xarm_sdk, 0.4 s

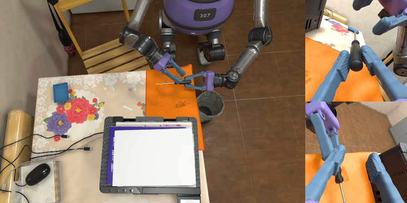R 574 -189 173, 55 72 -41, 83 -43 36, 36. L 573 -148 106, 0 -100 5, -77 3 64, 15. Camera 1012 -321 1142, -32 0 -95, 7 100 -2
right.set_servo_cartesian([574.4, -189.0, 173.4, 138.7, -56.5, 99.0])
right.set_gripper_position(304)
left.set_servo_cartesian([573.3, -148.4, 105.6, 85.6, -50.0, 3.5])
left.set_gripper_position(131)

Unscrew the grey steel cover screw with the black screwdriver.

right.set_servo_cartesian([598.3, -215.2, 206.8, 164.8, -63.7, 55.0])
left.set_servo_cartesian([551.9, -231.9, 124.3, 60.5, -71.0, 38.9])
left.set_gripper_position(0)
